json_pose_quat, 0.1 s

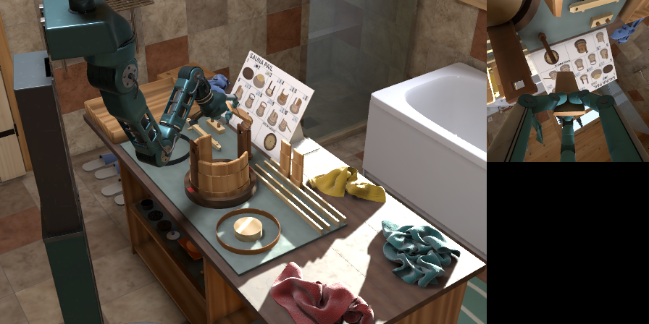R 473 316 1108, 64 53 -56, 9 68 73, 10, tips 0 -11 149, 9 5 149, -16 9 152. Base. Camera -20 -1516 2184, 23 79 -56, 96 -29 -1
{"arm": {"position": [0.473, 0.316, 1.108], "rotation": [0.295, 0.175, 0.866, 0.363], "gripper": 0.010, "thumb": [0.000, -0.011, 0.149], "index": [0.009, 0.005, 0.149], "middle": [-0.016, 0.009, 0.152]}, "base": [0.000, 0.000, 0.000]}

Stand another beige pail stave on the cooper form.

{"arm": {"position": [0.461, 0.329, 1.094], "rotation": [0.258, 0.033, 0.914, 0.313], "gripper": 0.000, "thumb": [0.000, -0.008, 0.147], "index": [0.002, 0.001, 0.145], "middle": [-0.003, 0.001, 0.145]}}
